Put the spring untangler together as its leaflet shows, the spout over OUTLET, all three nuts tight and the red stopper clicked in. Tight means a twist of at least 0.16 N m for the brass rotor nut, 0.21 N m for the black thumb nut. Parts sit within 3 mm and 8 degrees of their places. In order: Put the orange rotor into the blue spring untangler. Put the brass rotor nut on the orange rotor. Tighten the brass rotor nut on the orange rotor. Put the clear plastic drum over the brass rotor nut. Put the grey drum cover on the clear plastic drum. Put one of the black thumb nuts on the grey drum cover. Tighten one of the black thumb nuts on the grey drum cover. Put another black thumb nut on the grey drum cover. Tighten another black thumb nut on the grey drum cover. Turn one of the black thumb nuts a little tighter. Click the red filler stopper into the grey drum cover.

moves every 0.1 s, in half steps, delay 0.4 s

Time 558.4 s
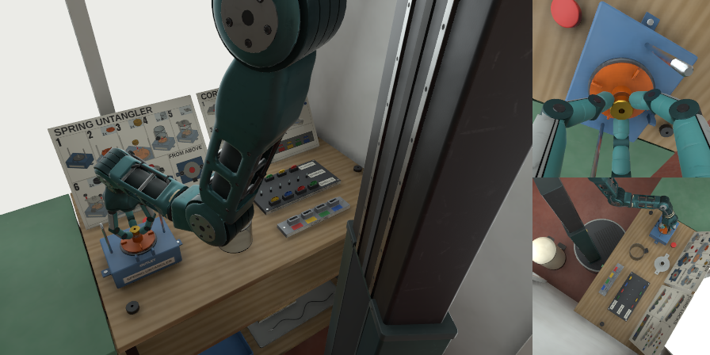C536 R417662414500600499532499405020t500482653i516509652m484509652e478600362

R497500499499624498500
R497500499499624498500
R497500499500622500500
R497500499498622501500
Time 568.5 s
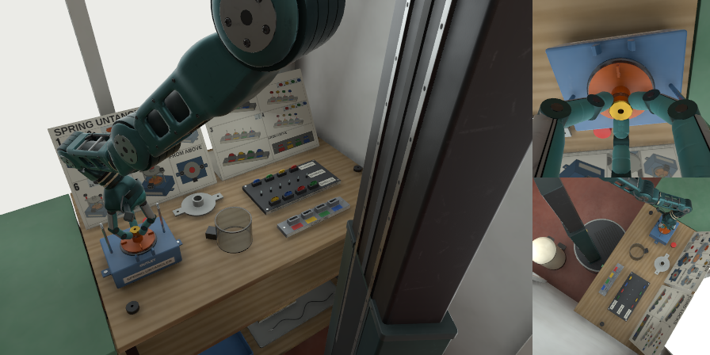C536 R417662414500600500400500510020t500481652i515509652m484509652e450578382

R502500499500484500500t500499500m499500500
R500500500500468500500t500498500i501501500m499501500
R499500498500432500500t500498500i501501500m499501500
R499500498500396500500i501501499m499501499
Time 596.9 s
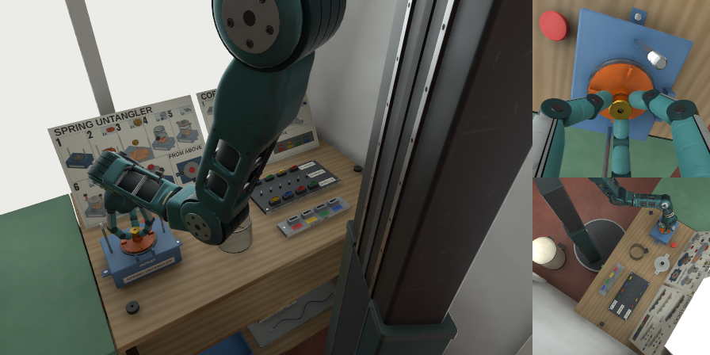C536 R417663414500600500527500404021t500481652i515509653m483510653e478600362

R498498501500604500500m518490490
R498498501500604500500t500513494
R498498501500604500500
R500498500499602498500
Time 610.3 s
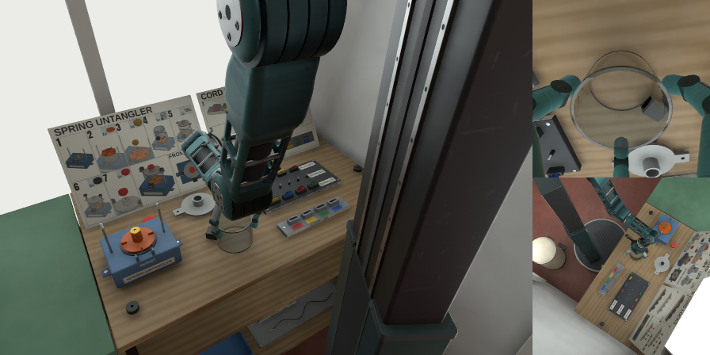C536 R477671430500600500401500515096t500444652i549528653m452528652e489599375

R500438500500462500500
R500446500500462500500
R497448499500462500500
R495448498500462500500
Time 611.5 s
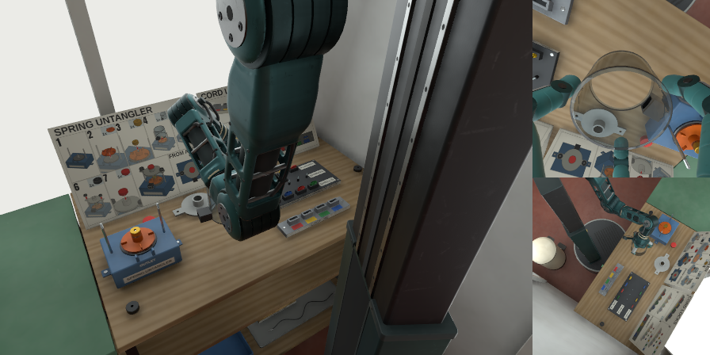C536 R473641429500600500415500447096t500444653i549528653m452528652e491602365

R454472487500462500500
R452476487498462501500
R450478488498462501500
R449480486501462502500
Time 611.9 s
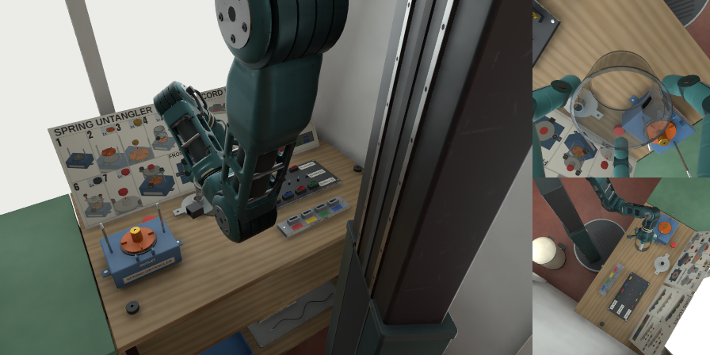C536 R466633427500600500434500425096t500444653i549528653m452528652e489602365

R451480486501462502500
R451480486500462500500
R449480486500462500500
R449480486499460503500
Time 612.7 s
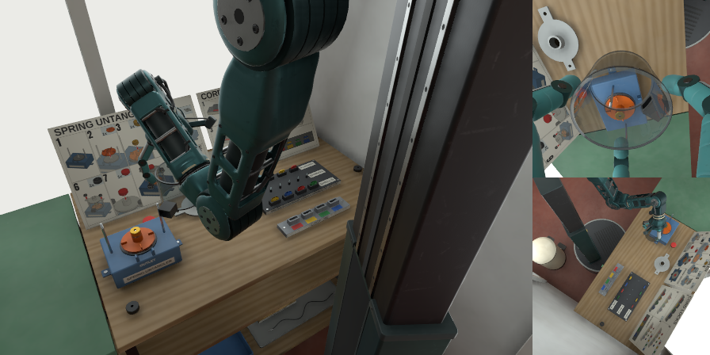C536 R445624421501600500484500401096t500444653i549528653m452528652e482601366

R448490485498462501500
R447498485499462503500
R449510486501460502500
R455522488501460502500
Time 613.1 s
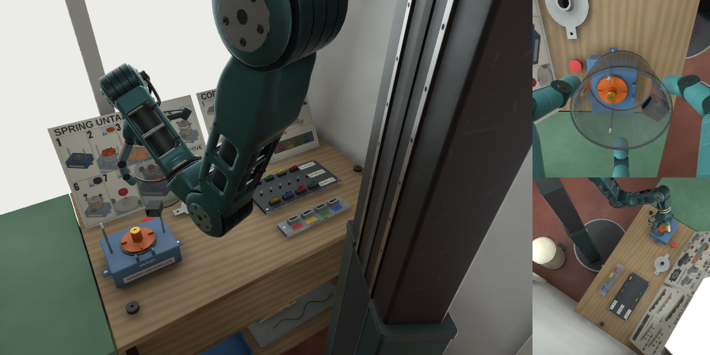C536 R434620419500600500512500401096t500444653i549528653m452528652e478599367

R464534489500462500500
R472546491500466500500
R480566494501476502500
R485586496499488503500
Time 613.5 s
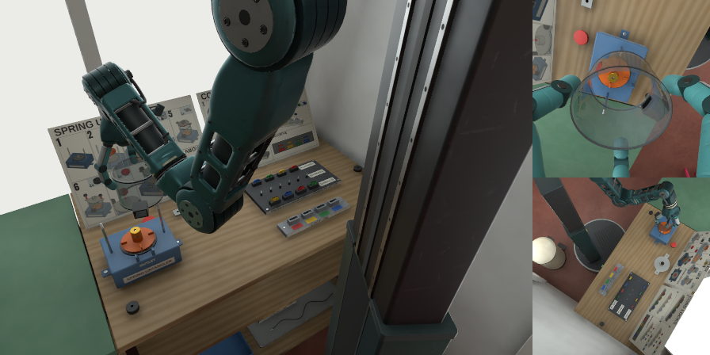C536 R423621416500600500540500408096t500444653i549528653m452528652e476598367

R494594496
R499588498500502500500
R502570499501504502500
R500546500501504502500
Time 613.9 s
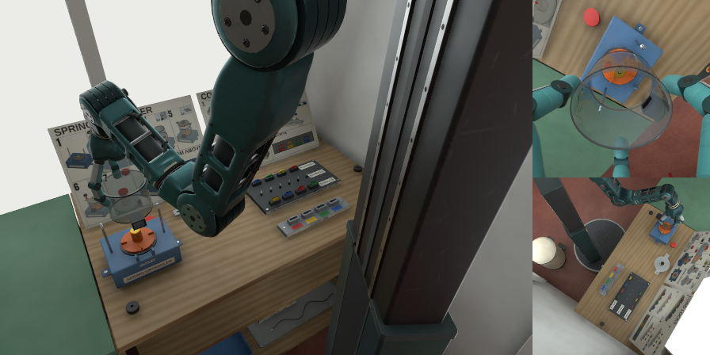C536 R417633414500600500558500419096t500444653i549528653m452528652e478600364

R503522501
R500506500
hold
hold
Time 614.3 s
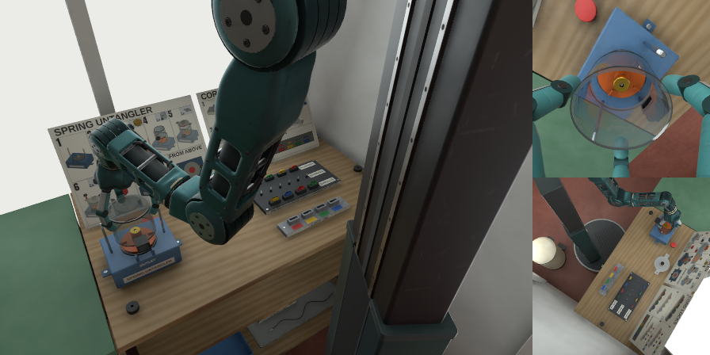C536 R417649414500600500558500418096t500444653i549528653m452528652e481601362

R500500500
R502504499i489492499m511492499
R501508497i489492499m511492499
R502510499i489492499m511492499
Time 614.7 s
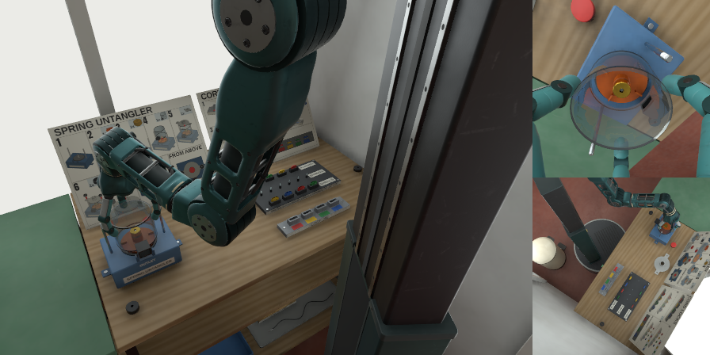C536 R417651414500600500557500418096t500444653i549528653m452528652e481601362

R500510500i489492499m511492499
R500512500i489492499m511492499
R500512500i489492499m511492499
R500510500i489492499m511492499
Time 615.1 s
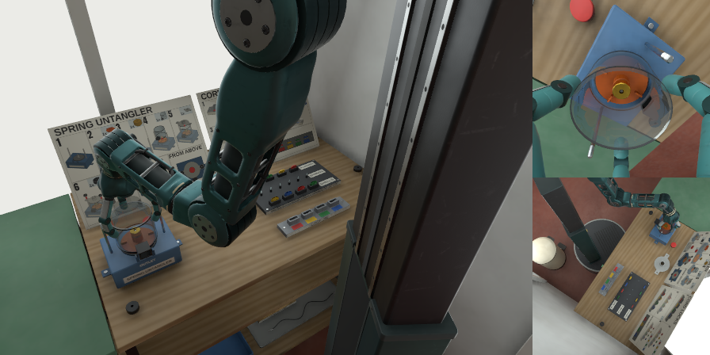C536 R417653414500600500557500418096t500444653i549528653m452528652e481601362

R500508500i489492499m511492499
R500508500i489492499m511492499
Ri489492499m511492499
R500502500i489492499m511492499
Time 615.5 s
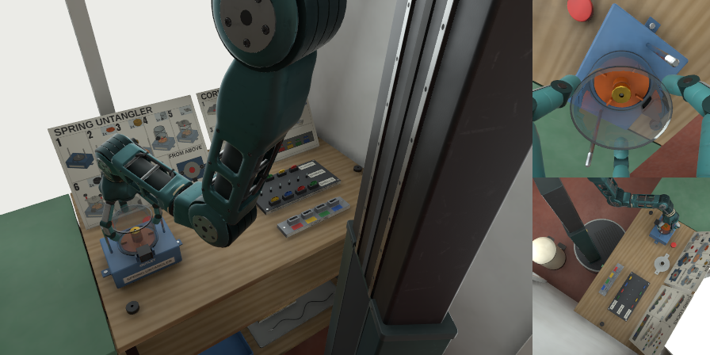C536 R417655414500600500557500418096t500444653i549528653m452528652e482601362

Ri489492499m511492499
Ri489492499m511492499
Ri489492499m511492499
Rt500504500i494495500m506496500
Rt500501500i499500500m501500500
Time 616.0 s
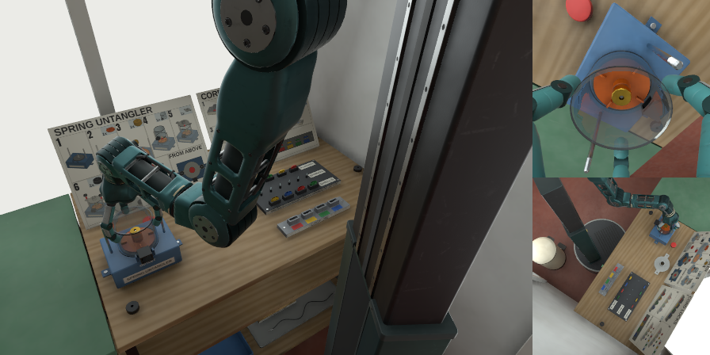C536 R417656414500600500557500418099t500442653i550529652m450529652e482601362

Rt500499500i501500500m499500500
Rt500498500i501501500m499501500
Rt500498500i502501500m498501500
Rt500497500i502501500m498501500
Rt500496500i503502500m497502500
Rt500497500
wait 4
R500492500
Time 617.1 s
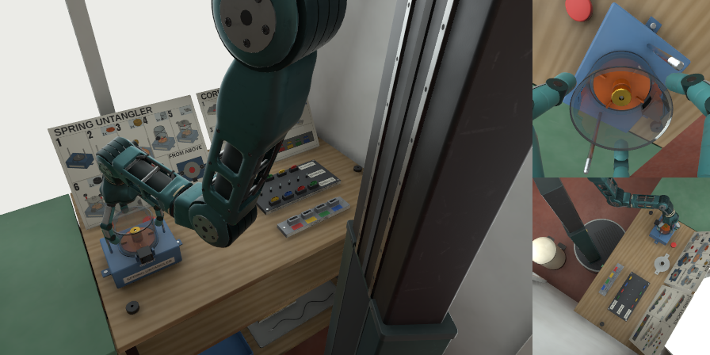C536 R417656414500600500557500418107t500438653i553531653m447531652e482601362

R500474500
R500464500
R499466498
R501476497
R500488500500498500500
R500496500
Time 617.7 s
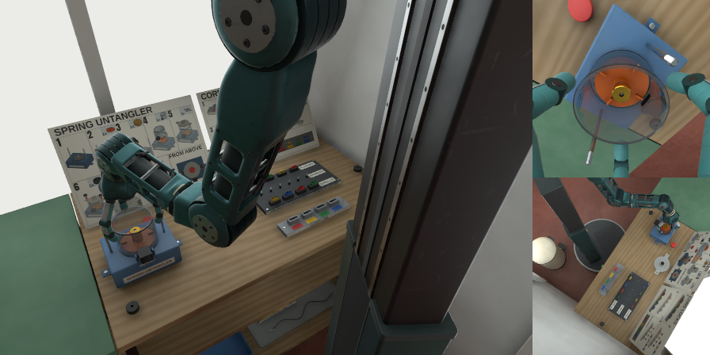C536 R417652414500600500557500418107t500438653i553531653m447531652e481601362

hold
hold
R501486502t500507500i496498500m505497500
R503474505t500513500i491495500m509495500
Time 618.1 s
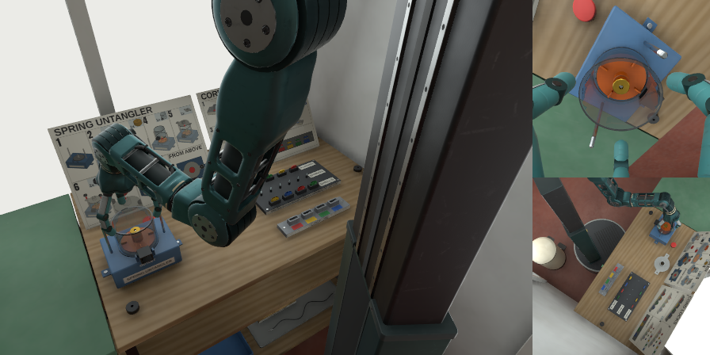C536 R417649414500600500558500418107t500438653i553531653m447531652e481601362

R508470516500504500500t500513500i490494500m511494500
R516474530500508500500i490494500m511494500
R531486552500514500500i490494500m510494500
R541498571500520500500t500506500i490494500m510494500
R547512584500524500500t500511500i490494500m510494500
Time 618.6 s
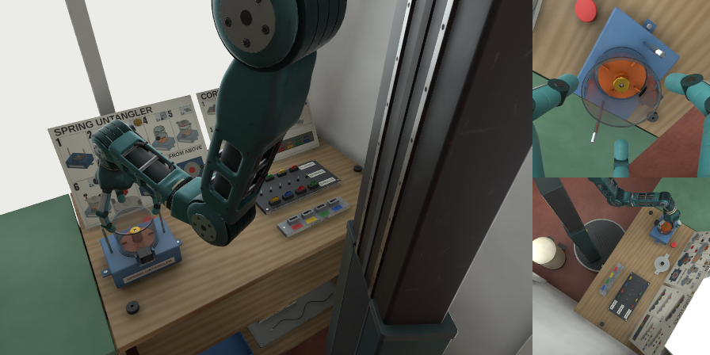C536 R417645414499600500558500418092t500447653i548528653m453527652e481601363

R548520588502526499500t500512500i490494500m509495500
R551526589501526497500t500511500i495497500m504497500
R551526589502526499500t500506500i496498500m503498500
R550526587502528499500t500503499i496498499m504498499
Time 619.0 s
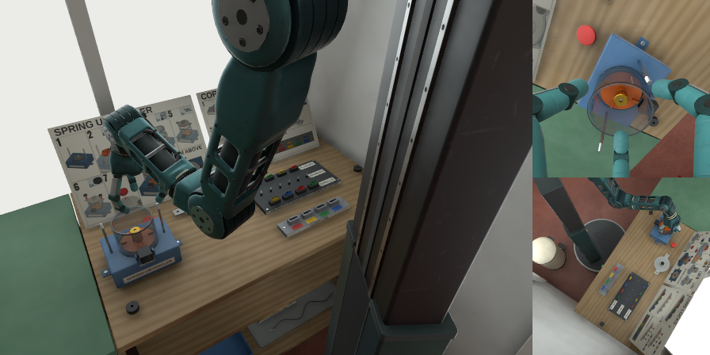C536 R424643426499600500548500412069t500455653i536521653m465520652e481600368

R549528585502528499500t500505498i491495497m509495497
R547532586502526499500t500501500i499500500m501500500
R544538579502524499500m498501501
R533538560500518500500t500498501
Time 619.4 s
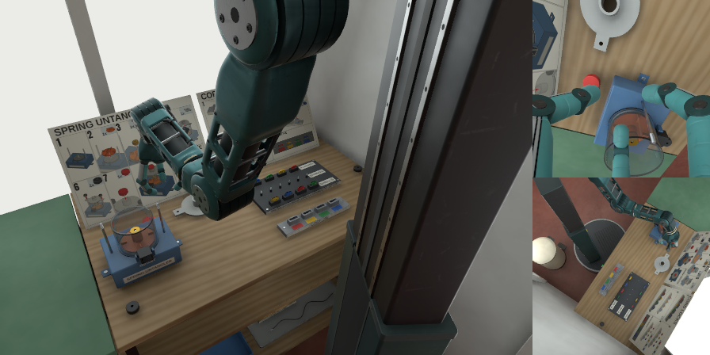C536 R435649445500600500530500405050t500467653i529517653m471517652e480597377

R522536538503512501500
R510528517
R503520505
hold
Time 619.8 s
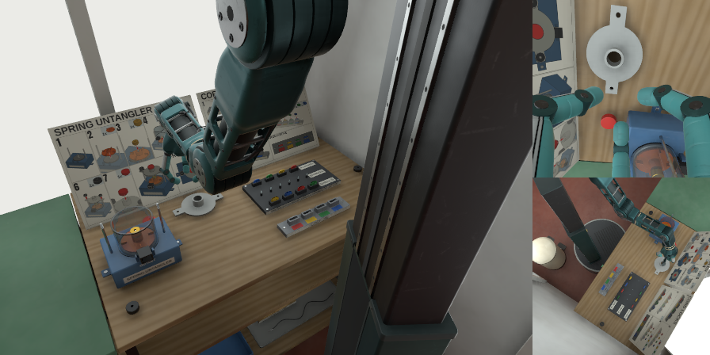C536 R445656462501600500512499401046t500468652i527515652m474515652e479591389

R500502500500500500500
hold
hold
hold
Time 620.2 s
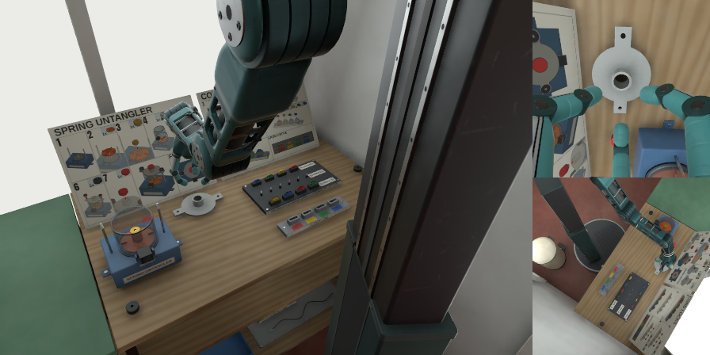C536 R447661466500600500508500400047t500468652i528516652m472516652e479589391

R499510498e500510500
R499526498e500526500
R500542500e498538501
R500548500e499542503
R500546500e498542501
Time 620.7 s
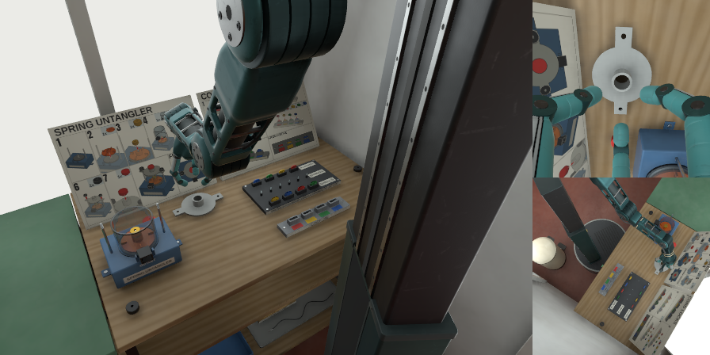C536 R447661466500600500508500400047t500468652i528516652m472516652e479590391

R500534500e500542500
R500518500e501530497
hold
hold
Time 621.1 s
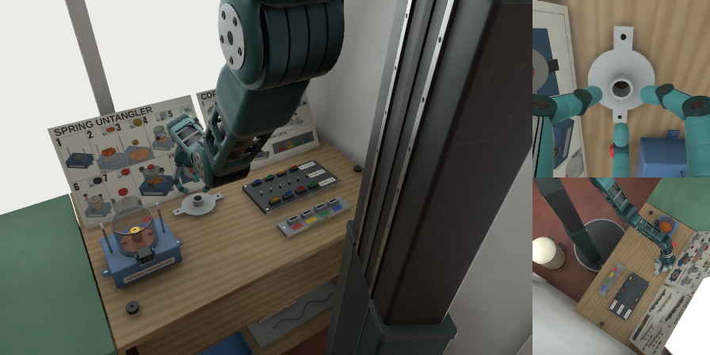C536 R447670466500600500508500400047t500468652i528516652m472516652e479598391

hold
hold
R500510500
R500520500
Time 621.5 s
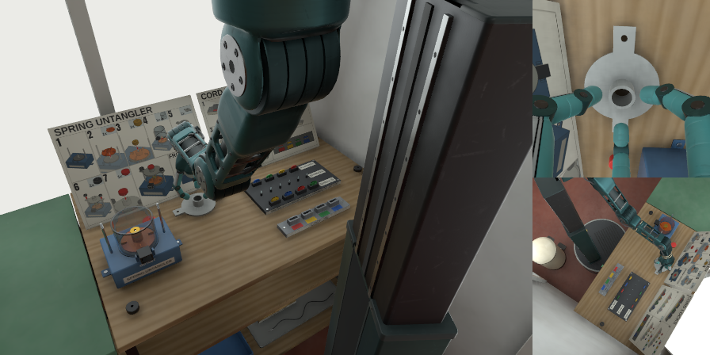C536 R447674466500600500508500400047t500468652i528516652m472516652e479602391

R500530500
R500534500
R501528497
R500518500
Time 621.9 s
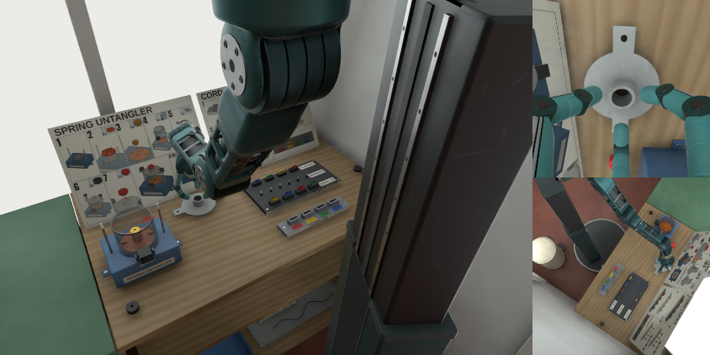C536 R447675466500600500508500400047t500468652i528516652m472516652e479601392

R500508500
hold
hold
hold
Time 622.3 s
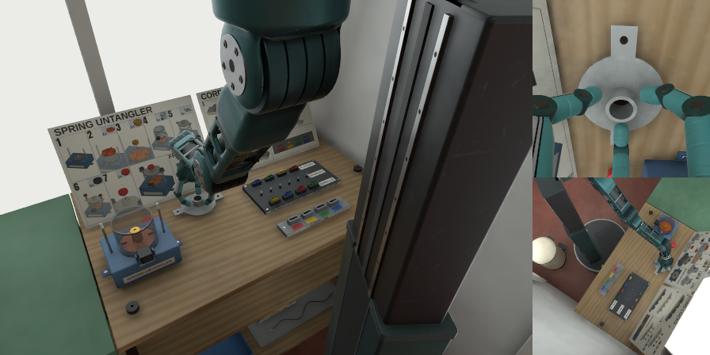C536 R447681465500600500508500400047t500468652i528516652m472516652e477599394

R500502500
hold
hold
hold
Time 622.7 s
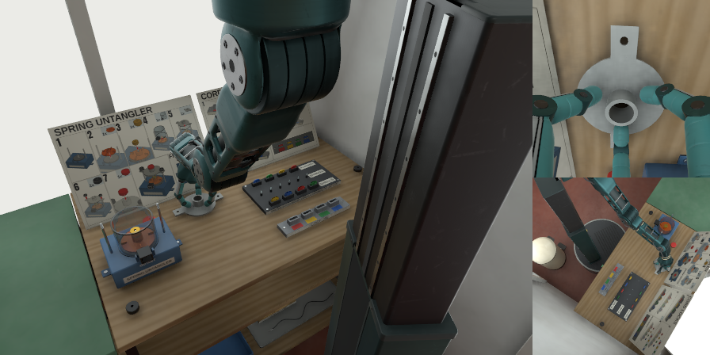C536 R447682466500600500508500400047t500468652i528516652m472516652e477599394

Rt500503500i498499500m502499500
Rt500505500i496498500m504498500
hold
Rt500505500i496498500m504498500
Rt500505500i496498500m504498500
Rt500505500i496498500m504498500
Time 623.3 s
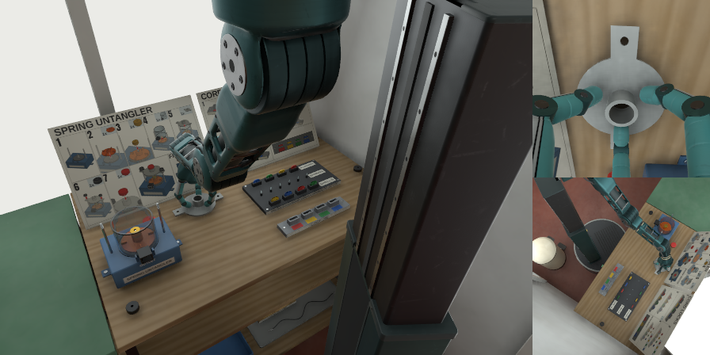C536 R447682466500600500508500400044t500470652i526515652m474515652e477599394

Rt500505500i496498500m504498500
Rt500505500i496498500m504498500
Rt500501499i499499499m501499499
Rt500504498i494497497m506496497
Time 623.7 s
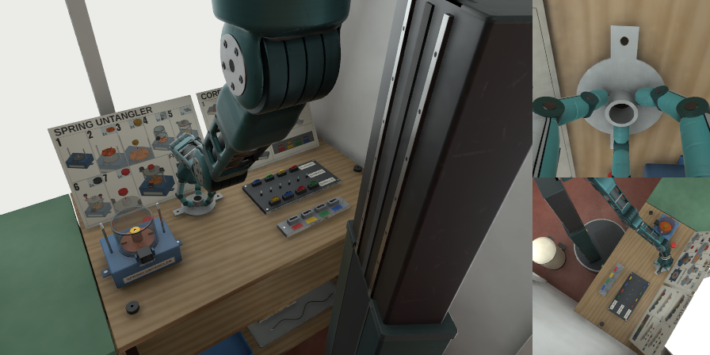C536 R447682466500600500508500400033t500476652i522513652m478513652e477599394

Rt500508496i489494495m511494495
Rt500510496i487493494m513493494
R500500500
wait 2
R500496500
R500482500e499480503
R500464500e499460503
R500452500e499450503
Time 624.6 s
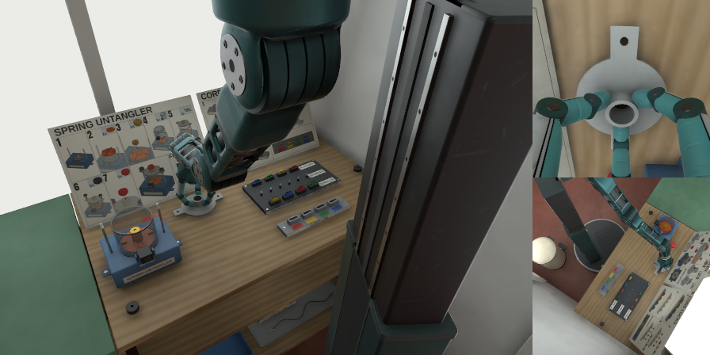C536 R447682466500600500508500400028t500478652i520511652m480511652e477599394

R502452499e500454500
R502456499e501456502
R500472500e499468503
hold
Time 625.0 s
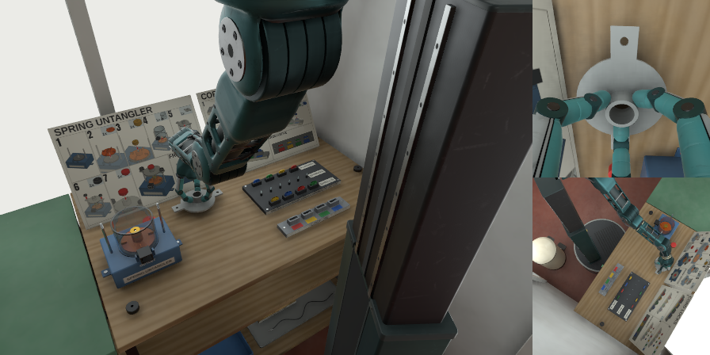C536 R447676466500600500508500400028t500478652i520511652m480511652e477593394

hold
R500498500
hold
hold
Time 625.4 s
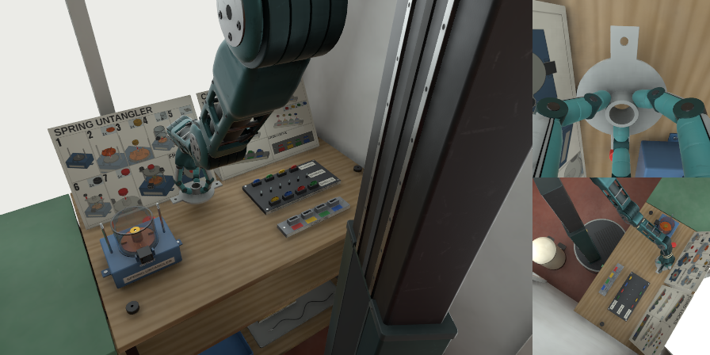C536 R447670466500600500508500400028t500478652i520511652m480511652e477586394

R499476498
R498448496
R492420488
R485406474
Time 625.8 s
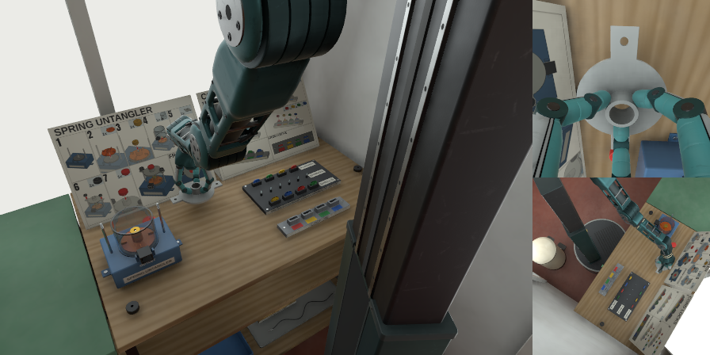C536 R447670466500600500508500400028t500478652i520511652m480511652e477587394

R475404457
R467414440497500499500
R458432425
R451446415
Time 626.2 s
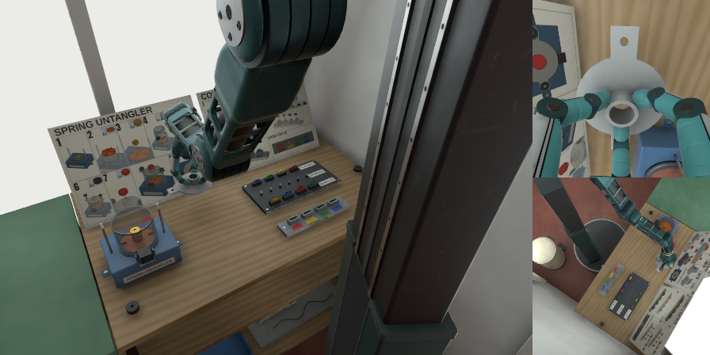C536 R445655463500600501508501400028t500479652i520511652m480511652e479591388

R446462406
R445472402
R444480400
R445484402498502501500
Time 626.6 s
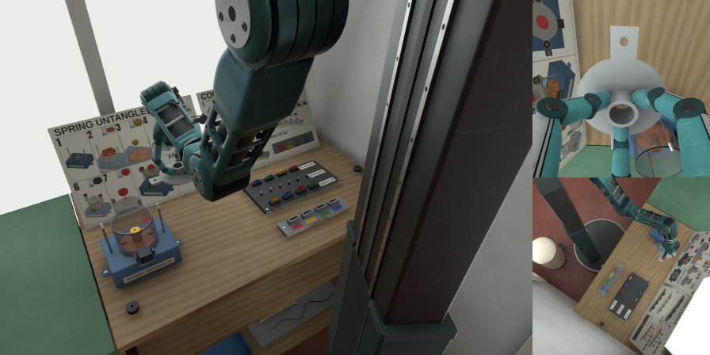C536 R437640449500600500508500400028t500479652i520511652m480511652e478595379

R446496406
R452508417
R465522439
R479530461
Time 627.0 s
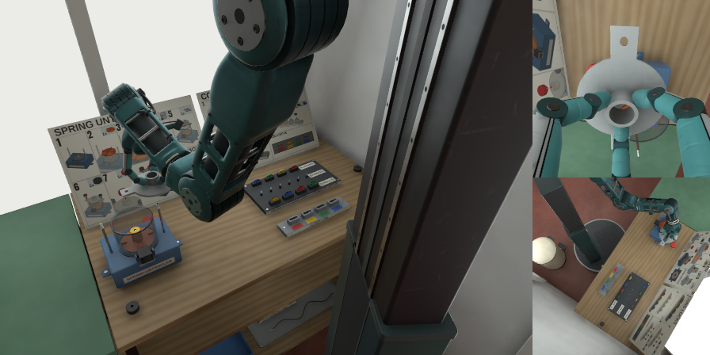C536 R425635428500600500508500400028t500479652i520511652m480511652e475597370

R490528483
R497520493500500500500
R500510500
R500504500
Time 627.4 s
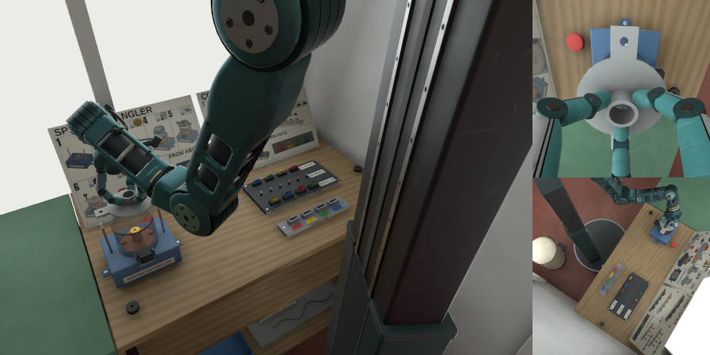C536 R418639414500600500507500400028t500479652i520511652m480511652e474598364

hold
hold
hold
R501504502
